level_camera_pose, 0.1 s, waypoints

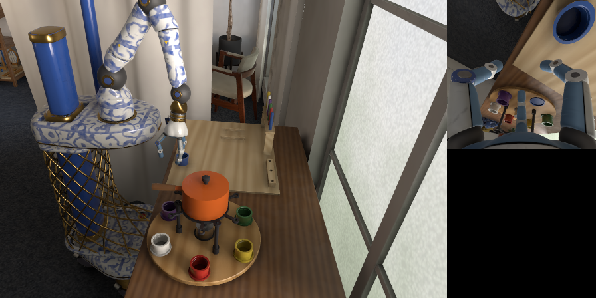R -162 732 1068, -12 97 -21, 99 12 -2, 72, tips 0 -44 146, 38 22 147, -38 22 146. Base. Camera 840, 3 54 84, 100 -5 0
R459683517488597479599512498072t500500500i500500500m500500500 B500500500

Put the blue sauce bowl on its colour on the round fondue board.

R466688538485596477599514494072
